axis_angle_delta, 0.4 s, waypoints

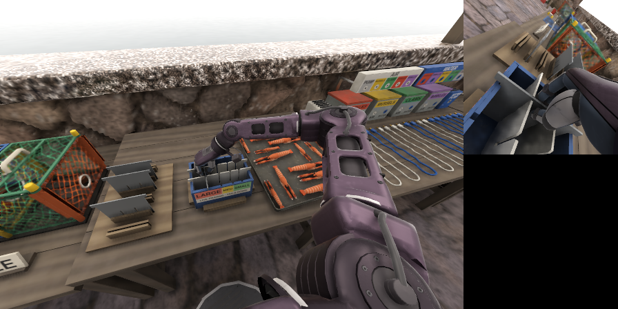R 472 -140 91, 1 9 -100, 33 94 9, 0, tips 12 34 103, 20 43 105, 5 44 105, -8 36 47, -19 35 43. Base. Head -31 44. Camera 122 -45 528, 62 -37 -69, -51 -86 0

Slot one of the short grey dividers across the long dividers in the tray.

position: 0.0 0.0 -0.2; gripper: 0.7; thumb: 0.0 -0.5 0.0; index: 0.0 0.6 0.0; middle: 0.1 0.6 0.0; ring: 0.0 0.0 0.0; little: 0.0 -0.1 0.1
base: 0.0 0.0 0.0
